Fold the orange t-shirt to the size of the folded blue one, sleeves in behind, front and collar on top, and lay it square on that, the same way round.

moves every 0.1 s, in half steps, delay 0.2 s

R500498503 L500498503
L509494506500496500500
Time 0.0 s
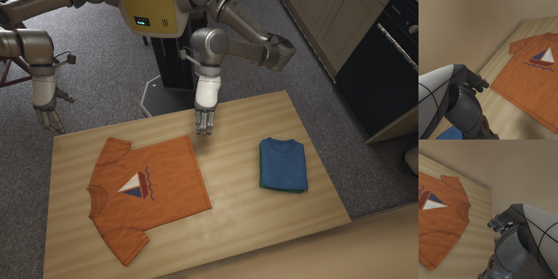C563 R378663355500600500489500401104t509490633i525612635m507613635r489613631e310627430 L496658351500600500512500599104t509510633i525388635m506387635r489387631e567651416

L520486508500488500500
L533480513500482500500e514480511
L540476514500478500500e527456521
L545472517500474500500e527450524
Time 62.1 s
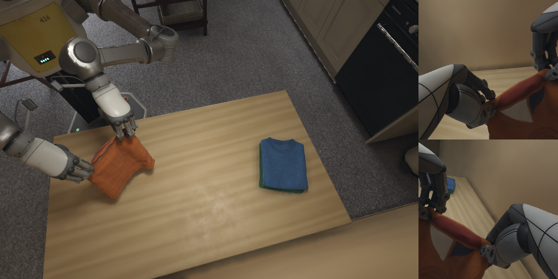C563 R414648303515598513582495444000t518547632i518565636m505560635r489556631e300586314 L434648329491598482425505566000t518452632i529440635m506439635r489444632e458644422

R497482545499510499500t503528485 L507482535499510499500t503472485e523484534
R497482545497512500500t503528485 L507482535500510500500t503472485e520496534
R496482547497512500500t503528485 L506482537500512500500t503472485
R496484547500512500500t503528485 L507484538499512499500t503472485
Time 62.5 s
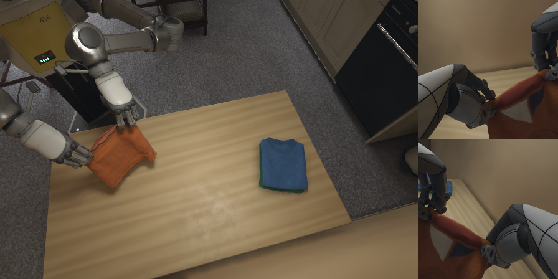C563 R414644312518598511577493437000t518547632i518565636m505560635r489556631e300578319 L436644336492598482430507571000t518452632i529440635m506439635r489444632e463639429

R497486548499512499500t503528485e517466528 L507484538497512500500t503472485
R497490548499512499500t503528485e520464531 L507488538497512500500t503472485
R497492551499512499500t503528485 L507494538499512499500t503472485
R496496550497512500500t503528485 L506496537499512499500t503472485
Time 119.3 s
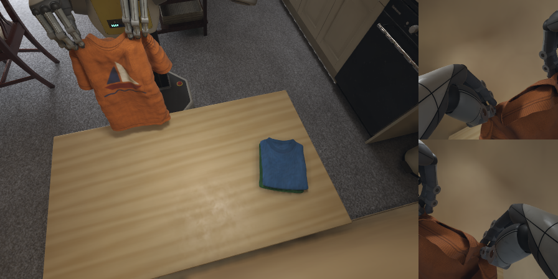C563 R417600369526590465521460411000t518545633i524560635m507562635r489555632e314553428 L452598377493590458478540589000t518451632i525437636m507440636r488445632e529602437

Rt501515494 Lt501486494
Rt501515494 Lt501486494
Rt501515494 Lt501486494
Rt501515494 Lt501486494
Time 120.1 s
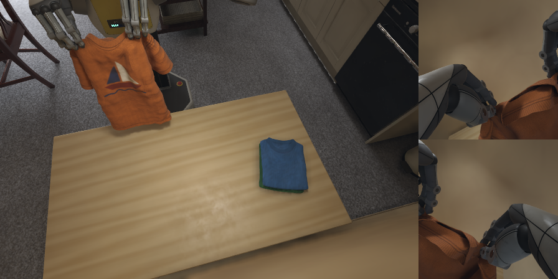C563 R417600369526590465521460411000t518545633i524560635m507562635r489555632e314553428 L452598377493590458478540589000t518451632i525437636m507440636r488445632e529602437

R499522493503510500500t501515494 L503522480503512500500t501486494
R499524493503512503500t501515494 L503524477503514500500t501486494
R499524493503512503500t501515494 L501524476503514500500t501486494
R500522492503510500500t501515494 L501522476501512501500t501486494
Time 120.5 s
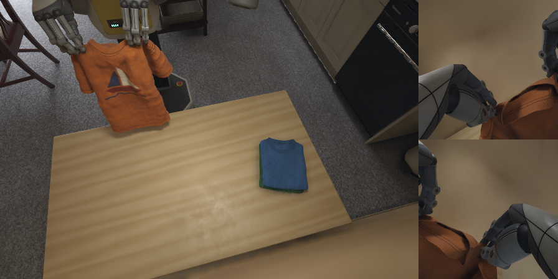C563 R417603367524591466516461409000t518545633i524560635m507562635r489555632e316553427 L452602374490591460484538591000t518451632i525437636m507440636r488445632e531606437

R500522486503510500500t501515494 L500522475501510501500t501486494
R498522482504510501500t501515494 L500520472503510500500t501486494
R498522482504508501500t501515494 L498522470504510501500t501486494
R498522482503508500500t501515494 L498522467504510501500t501486494
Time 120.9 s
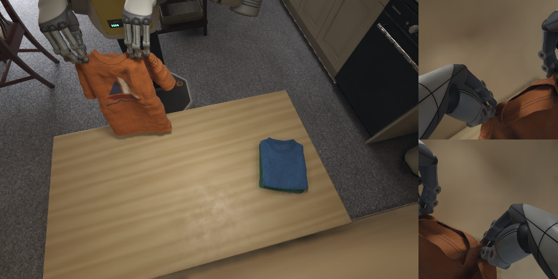C563 R416609365520592466509464407000t518545633i524560635m507562635r489555632e321552424 L452608368486592463493536593000t518451632i525437636m507440636r488445632e533612436

R497522480503510500500t501515494e523502486 L498522467503510500500t501486494
R498522479503508500500t501515494e523502486 L500522469503510500500t501486494
R500522477503504500500t501515494 L498524470503506500500t501486494
R498524476503502500500t501515494 L498526470503502500500t501486494
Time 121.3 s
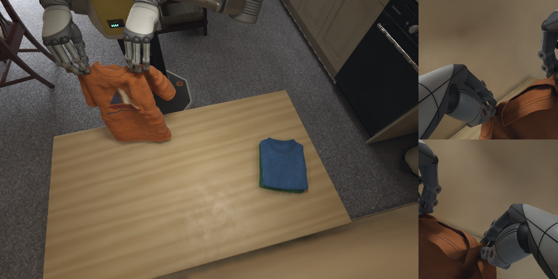C563 R416615360517593468502467406000t518545633i524560635m507562635r489555632e325553421 L452613360483593468500533594000t518451632i525437636m507440636r488445632e532617435

R497526475503502500500t501515494 L497526472503502500500t501486494
R497526472503500500500t501515494 L498524473503502500500t501486494
R498526473503498500500t501515494 L498526473503500500500t501486494
R498526473506498500500t501515494 L498528473503500500500t501486494
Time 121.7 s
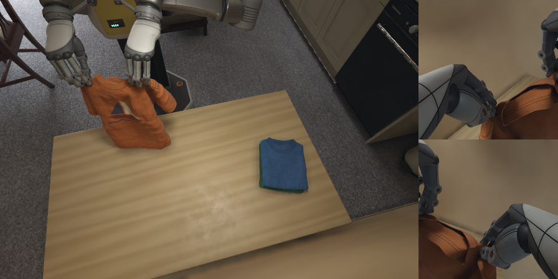C563 R416620354516594470500469405000t518545633i524560635m507562635r489555632e327555417 L452619353482594471504530595000t518451632i525437636m507440636r488445632e531620432

R497526472t501515494 L498526473503500500500t501486494
R498526470503500500500t501515494 L500526472504500499500t501486494
R498528470503500500500t501515494 L498526470t501486494
R497528472503500500500t501515494 L497526472503500500500t501486494
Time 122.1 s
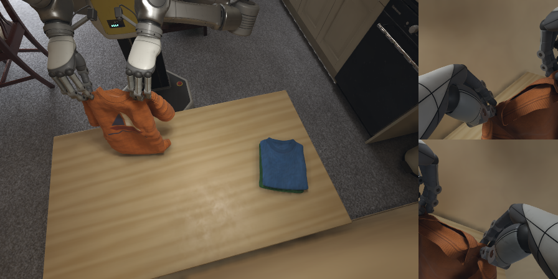C563 R416627348516595473501473404000t518545633i524560635m507562635r489555632e328559412 L452625347482595474504527596000t518451632i525437636m507440636r488445632e529624430

R498526473504500499500t501515494 L498528473503502500500t501486494
R500526472504500499500t501515494 L500528472503500500500t501486494
R498528470503498500500t501515494e513520479 L498528470504500499500t501486494
R498528470503498500500t501515494 L497526472t501486494
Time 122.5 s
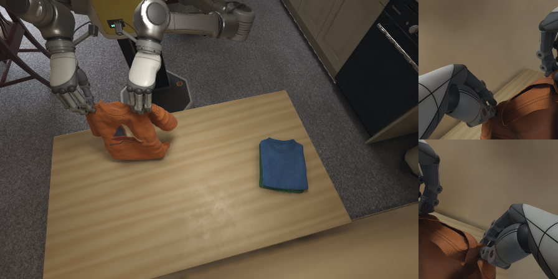C563 R416633341516596476501476403000t518545633i524560635m507562635r489555632e330563408 L452632340482596477505524597000t518451632i525437636m507440636r488445632e526627427

R497526472503500500500t501515494 L500526472503500500500t501486494e486508489
R498526473503500500500t501515494 L500526472503500500500t501486494
R500526472503500500500t501515494 L498526473503500500500t501486494
R498528470503500500500t501515494 L500528472503500500500t501486494
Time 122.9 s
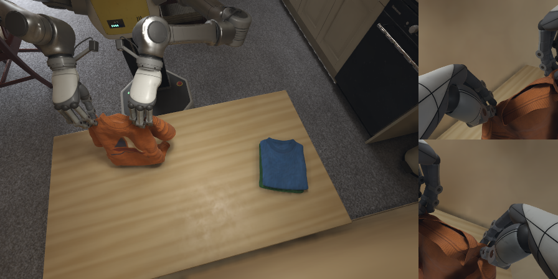C563 R416640334516597479502479402000t518545633i524560635m507562635r489555632e332567403 L452638333483597480505521598000t518451632i525437636m507440636r488445632e523629424

R498526470503500500500t501515494 L498526470503502500500t501486494
R498526473503498500500t501515494 L498526473503502500500t501486494
R498526473504498499500t501515494 L498526473503500500500t501486494
R498524473504500499500t501515494 L498526473504500499500t501486494
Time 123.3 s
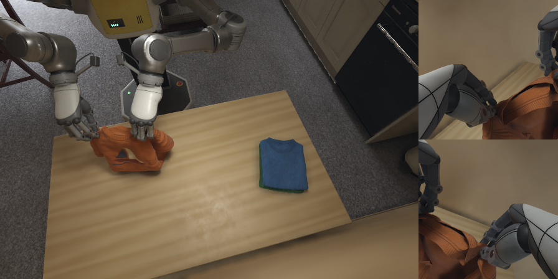C563 R416646327516597482502482402000t518545633i524560635m507562635r489555632e334572399 L452645326483597483506518598000t518451632i525437636m507440636r488445632e519631422

R498524473503500500500t501515494 L498524473t501486494
R500524475503500500500t501515494 L498524476503500500500t501486494
R498524476503500500500t501515494 L500524475503500500500t501486494
R498524476503500500500t501515494 L498522476503500500500t501486494
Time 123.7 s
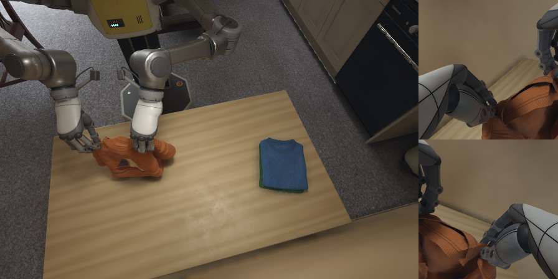C563 R415652320516598486503485401000t518545633i524560635m507562635r489555632e335577395 L451651320483598486507515599000t518451632i525437636m507440636r488445632e515633419

R500522475503500500500t501515494 L498522476503500500500t501486494
R498524476503500500500t501515494 L498522476t501486494
R498522476503498500500t501515494 L500522477501500499500t501486494
R498520479t501515494 L498522479503500500500t501486494
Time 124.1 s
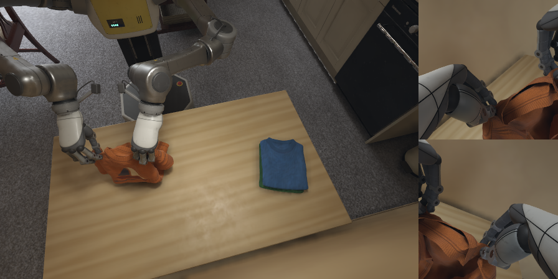C563 R416658314516598489503488401000t518545633i524560635m507562635r489555632e337583391 L451657314483598490507512599000t518451632i525437636m507440636r488445632e510635416

R498520479503500500500t501515494 L498520479503500500500t501486494
R501520479t501515494 L500520480t501486494
R500520480501500499500t501515494 L501518482501500499500t501486494
R498518482501500499500t501515494 L501518482503500500500t501486494
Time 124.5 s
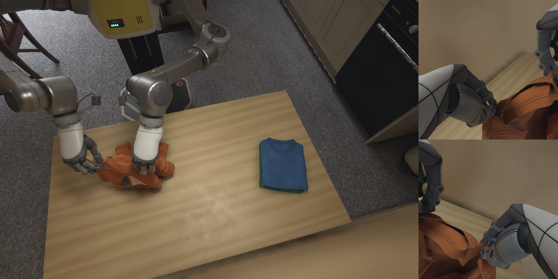C563 R415663309516598491504491401000t518545633i524560635m507562635r489555632e338588388 L451662308483598492507509599000t518451632i525437636m507440636r488445632e505636413

R498518482503500500500t501515494 L498516482503500500500t501486494
R500514486t501515494 L500514486t501486494
R500506494t501515494 L500506494t501486494
Rt501515494 L501500501t501486494
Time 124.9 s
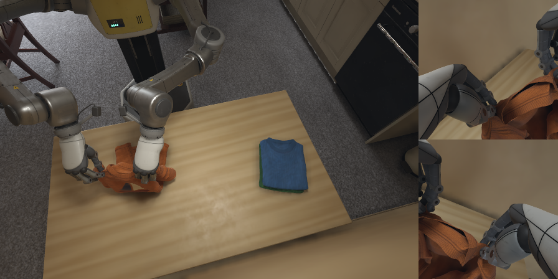C563 R415668304516598494504493400000t518545633i524560635m507562635r489555632e340594385 L451667303483598494507507599000t518451632i525437636m507440636r488445632e499637411

R501496504t501515494 Lt501486494
Rt501515494 Lt501486494
Rt501515494 Lt501486494
Rt501515494 Lt501486494
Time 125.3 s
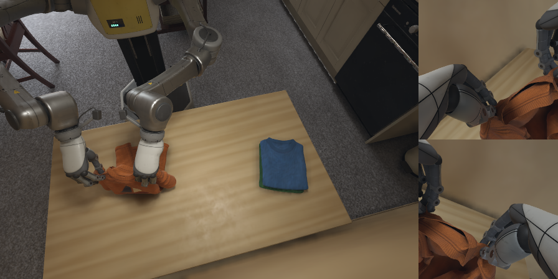C563 R415669303516598494504493400000t518545633i524560635m507562635r489555632e340595385 L451668302484598494507507599000t518451632i525437636m507440636r488445632e498637411

Rt501515494 Lt501486494
Rt501515494 Lt501486494
Rt501515494 Lt501486494
Rt501515494 Lt501486494
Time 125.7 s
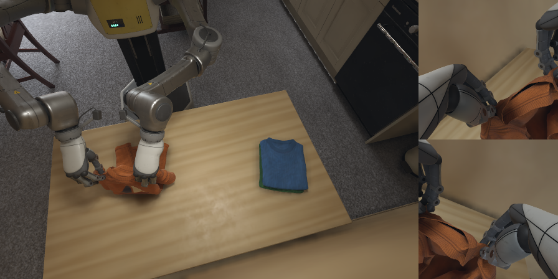C563 R415669303516598494504493400000t518545633i524560635m507562635r489555632e340595385 L451668302484598494507507599000t518451632i525437636m507440636r488445632e498637411

Rt501515494 Lt501486494
Rt501515494 Lt501486494
Rt501515494 Lt501486494
Rt501515494 Lt501486494
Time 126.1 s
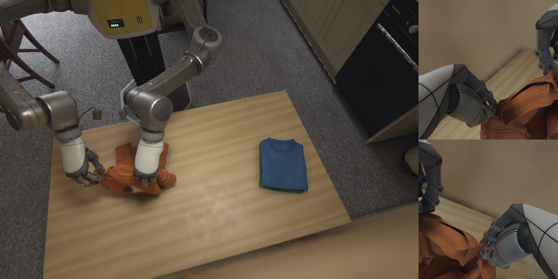C563 R415669303516598494504493400000t518545633i524560635m507562635r489555632e340595385 L451668302484598494507507599000t518451632i525437636m507440636r488445632e498637411

Rt501515494 Lt501486494
Rt501515494 Lt501486494
Rt501515494 Lt501486494
Rt501515494 Lt501486494
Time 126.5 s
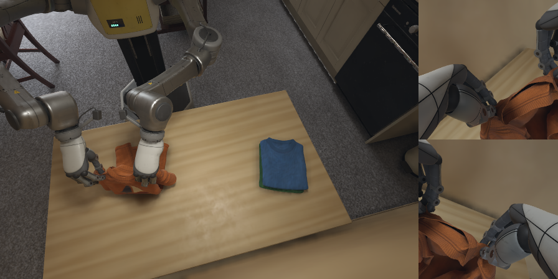C563 R415669303516598494504493400000t518545633i524560635m507562635r489555632e340595385 L451668302484598494507507599000t518451632i525437636m507440636r488445632e498637411

Rt501515494 Lt501486494
Rt501515494 Lt501486494
Rt501515494 Lt501486494
Rt501515494 Lt501486494
Rt501515494 Lt501486494
Rt501515494 Lt501486494
Rt501515494 Lt501486494
Rt501515494 Lt501486494
Rt501515494 Lt501486494
Rt501515494 Lt501486494
Rt501515494 Lt501486494
R499498504t501515494 L500498506t501486494 B501500500
R497498508t501515494 L499498510t501486494 B503500500
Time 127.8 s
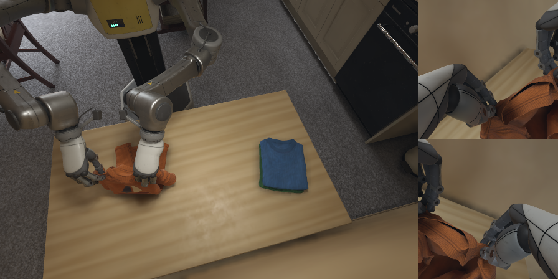C563 R415669303516598494504493400000t518545633i524560635m507562635r489555632e340595385 L451668302484598494507507599000t518451632i525437636m507440636r488445632e498637411

R497498511t501515494 L497498511t501486494 B504501500
R496498513t501515494 L496498513t501486494 B506501500
R494498517t501515494 L496498518t501486494 B508501500
R493498521t501515494 L494498520t501486494 B510502500
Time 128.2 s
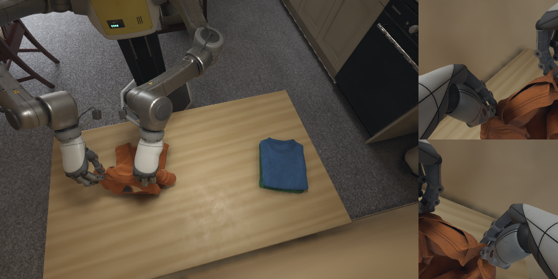C563 R415669303516598493504493400000t518545633i524560635m507562635r489555632e340595384 L451668302484598494507507599000t518451632i525437636m507440636r488445632e499638410

R492498523t501515494 L492500523t501486494e511502506 B511502500
R492498525501500501500t501515494e496490507 L492498525t501486494e511498506 B512502500
R489498528t501515494 L490496527t501486494 B513502500
R490496530t501515494 L487496530t501486494 B514502500
